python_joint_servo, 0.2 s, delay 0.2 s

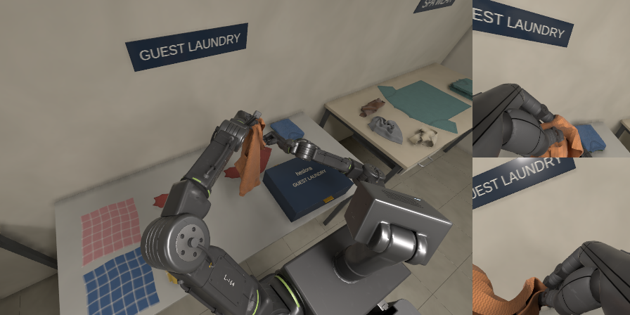R joints 55 55 -52 115 32 -39 110, 603 -135 421, 42 81 -41, 91 -38 17, 0, tips 13 36 104, 18 43 106, 3 37 105, -11 38 102, -24 40 91. L joints 147 27 -125 98 127 -22 80, 535 -40 626, 1 -82 -57, -100 0 -1, 0, tips 15 -40 103, 20 -49 107, 2 -41 105, -10 -38 103, -23 -40 91. Torso joints 832. Base. Camera 86 314 1116, 54 -34 -77, -49 -87 5
right.servo_j([0.962, 0.960, -0.899, 2.009, 0.561, -0.675, 1.915])
right.gripper.move(0.000)
right.move_thumb(0.013, 0.036, 0.104)
right.move_index(0.018, 0.043, 0.106)
right.move_middle(0.003, 0.037, 0.105)
right.move_ring(-0.011, 0.038, 0.102)
right.move_little(-0.024, 0.040, 0.091)
left.servo_j([2.572, 0.476, -2.181, 1.704, 2.216, -0.382, 1.389])
left.gripper.move(0.000)
left.move_thumb(0.015, -0.040, 0.103)
left.move_index(0.020, -0.049, 0.107)
left.move_middle(0.002, -0.041, 0.105)
left.move_ring(-0.010, -0.038, 0.103)
left.move_little(-0.023, -0.040, 0.091)
torso.move(0.832)
base.move(0.000, 0.000, 0.000)

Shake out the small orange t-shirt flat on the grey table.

right.servo_j([1.252, 0.965, -1.056, 1.875, 1.001, -0.747, 1.436])
right.move_thumb(0.020, 0.077, 0.072)
right.move_index(0.015, 0.015, 0.090)
right.move_middle(0.005, 0.025, 0.097)
left.servo_j([2.566, 0.510, -2.152, 1.751, 2.216, -0.387, 1.364])
left.move_thumb(0.021, -0.077, 0.073)
left.move_index(0.013, -0.014, 0.088)
left.move_middle(0.005, -0.028, 0.097)
